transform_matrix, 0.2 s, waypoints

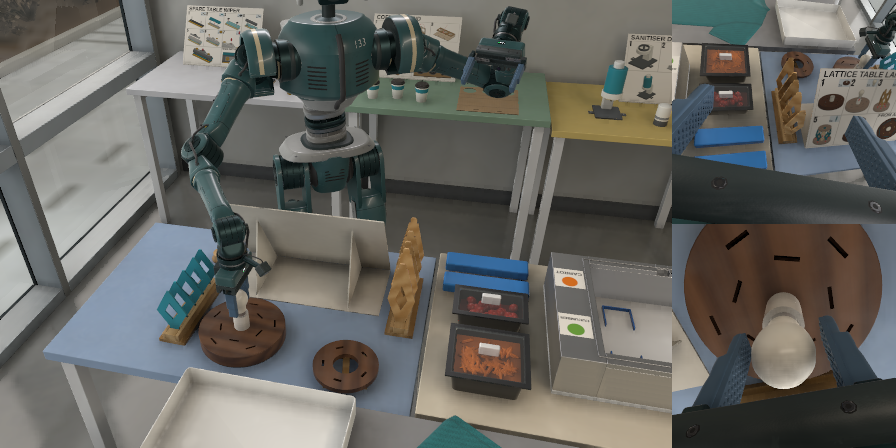R 559 -383 109, 1 0 -100, 86 -52 1, 57. L 410 298 521, 61 -61 -51, -71 -70 0, 110. Base. Camera 1662 -443 1055, -80 22 -56, 28 96 -2
right matrix: 0.517 0.856 0.006 0.559 0.856 -0.517 -0.001 -0.383 0.002 0.006 -1.000 0.109; gripper: 0.057
left matrix: 0.356 -0.710 0.608 0.410 -0.361 -0.704 -0.611 0.298 0.862 -0.002 -0.507 0.521; gripper: 0.110
base: 0.000 0.000 0.000

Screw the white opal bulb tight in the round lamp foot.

right matrix: 0.073 0.997 0.006 0.559 0.997 -0.073 0.001 -0.384 0.001 0.006 -1.000 0.109
left matrix: 0.356 -0.710 0.607 0.411 -0.361 -0.704 -0.612 0.298 0.862 -0.001 -0.507 0.520
